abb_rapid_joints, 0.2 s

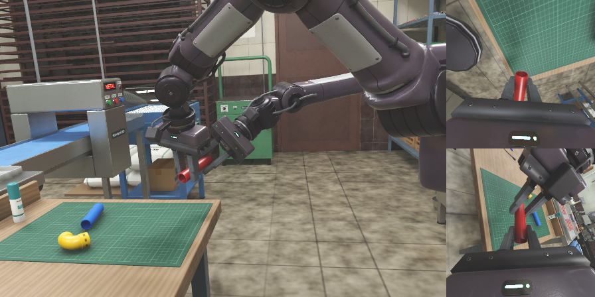R joints 94 -11 -99 63 -21 13 -146, 508 363 112, 9 87 -49, 57 35 74, 25. L joints -10 132 -3 103 -42 39 59, 487 415 105, 22 -20 -96, 92 37 13, 24. Torso joints 566. Camera -213 796 340, 80 -55 -22, -58 -81 -6
T_ROB_R: MoveAbsJ [94.2,-11.0,-99.1,62.8,-20.9,12.5,-145.8], vmax, fine, tool0;
T_ROB_R: g_MoveTo 24.5;
T_ROB_L: MoveAbsJ [-10.5,131.8,-3.3,103.2,-41.8,38.9,58.8], vmax, fine, tool0;
T_ROB_L: g_MoveTo 24.0;
Set_torso [565.9];

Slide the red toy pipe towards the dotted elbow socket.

T_ROB_R: MoveAbsJ [94.3,-10.9,-99.1,63.0,-21.0,12.4,-145.6], vmax, fine, tool0;
T_ROB_R: g_MoveTo 0.3;
T_ROB_L: MoveAbsJ [-10.4,131.8,-3.3,103.1,-41.8,38.9,58.9], vmax, fine, tool0;
T_ROB_L: g_MoveTo 0.8;
